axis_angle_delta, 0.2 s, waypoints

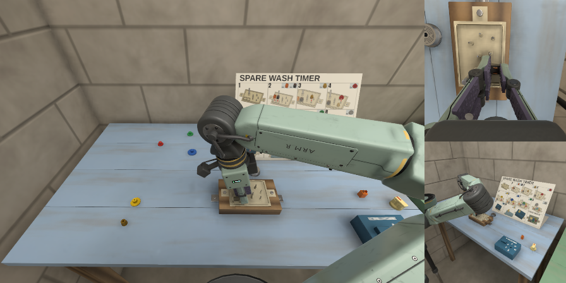R 512 44 64, 10 -25 -96, -94 -35 -1, 13. Base. Camera 236 30 477, 71 26 -65, 35 -94 0

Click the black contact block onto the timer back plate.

position: 0.1 -0.2 1.2; rotation: -0.97 -0.22 0.13 0.5; gripper: 0.0
base: 0.0 0.0 0.0
